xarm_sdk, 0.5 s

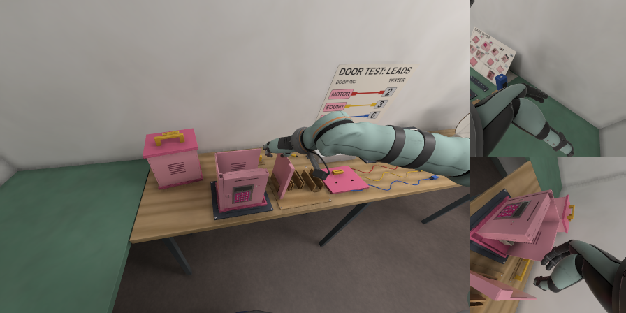R 520 -224 204, 52 -30 -80, 44 89 -5, 22, tips 13 22 105, 20 57 105, 5 57 106. L 363 440 411, 73 47 -50, 66 -67 33, 81, tips 13 10 103, 18 -89 104, 3 -89 105. Base. Head -10 32. Camera 171 -16 528, 73 -15 -67, -17 -98 3
right.set_servo_cartesian([520.4, -223.5, 203.8, -176.7, 36.4, 155.5])
right.set_gripper_position(235)
right.move_thumb(13.2, 21.9, 105.0)
right.move_index(20.0, 56.6, 105.4)
right.move_middle(5.1, 56.9, 105.6)
left.set_servo_cartesian([362.6, 440.1, 410.6, 146.5, -52.9, 72.5])
left.set_gripper_position(850)
left.move_thumb(12.7, 10.3, 103.3)
left.move_index(17.8, -89.0, 104.3)
left.move_middle(3.4, -89.5, 105.3)
base.move(0.0, 0.0, 0.0)
head.move(-10.0, 31.9)

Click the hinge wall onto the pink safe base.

right.set_servo_cartesian([534.9, -262.1, 199.4, -178.8, 34.8, 174.7])
right.set_gripper_position(236)
right.move_thumb(13.2, 22.0, 105.0)
right.move_index(20.0, 56.2, 105.4)
left.set_servo_cartesian([362.8, 440.1, 410.6, 146.5, -52.9, 72.5])
base.move(-0.1, 0.2, 0.0)
